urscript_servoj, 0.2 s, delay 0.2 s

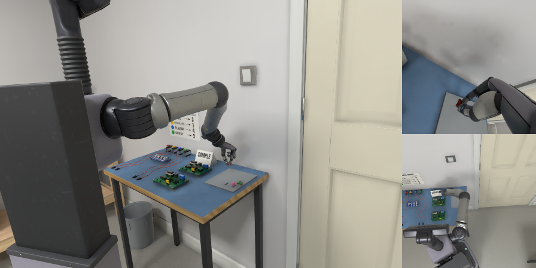R joints 104 41 39 82 64 57 -68, 576 -312 57, 0 0 -100, 58 -82 0, 0, tips 13 29 104, 14 46 106, 6 38 53, -8 35 48. Torso joints 746. Base. Camera -525 -531 495, 92 29 -25, 28 -96 -7
servoj([1.8071, 0.7209, 0.6849, 1.4376, 1.1094, 0.9919, -1.1804])
rq_move(254)
set_thumb([0.013, 0.029, 0.104])
set_index([0.014, 0.046, 0.106])
set_middle([0.006, 0.038, 0.053])
set_ring([-0.008, 0.035, 0.048])
set_torso([0.746])
set_base([0.000, 0.000, 0.0000])

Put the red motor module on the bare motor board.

servoj([1.8963, 0.7103, 0.6590, 1.7792, 0.9692, 1.1017, -0.9899])
rq_move(255)
set_thumb([0.014, 0.036, 0.102])
set_index([0.015, 0.039, 0.102])
set_middle([0.006, 0.038, 0.052])
set_ring([-0.008, 0.036, 0.047])
set_base([0.000, 0.000, 0.0003])
